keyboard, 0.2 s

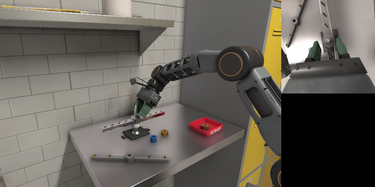R -7 297 716, -53 79 -32, -53 -1 85, 46. Base. Camera 400, 0 29 96, 100 1 0

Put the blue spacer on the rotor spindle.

> d20 r10 s8 e6 l1
